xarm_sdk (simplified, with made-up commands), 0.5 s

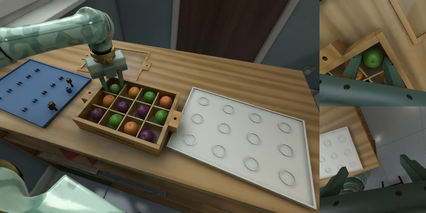R 542 -384 303, 0 0 -100, 0 -100 0, 110. L 469 350 47, 0 0 -100, 78 -63 0, 45. Base. Head 26 52. Camera 188 33 442, 55 27 -79, 44 -90 0
right.set_servo_cartesian([542.3, -384.1, 302.7, -180.0, 0.1, 0.0])
right.set_gripper_position(850)
left.set_servo_cartesian([469.2, 350.3, 47.1, -180.0, 0.2, 50.8])
left.set_gripper_position(344)
base.move(0.0, 0.0, 0.0)
head.move(26.1, 52.5)

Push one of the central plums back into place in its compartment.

right.set_servo_cartesian([542.2, -384.5, 302.7, -180.0, 0.0, 0.0])
left.set_servo_cartesian([452.3, 301.8, 87.8, -180.0, 0.3, 51.4])
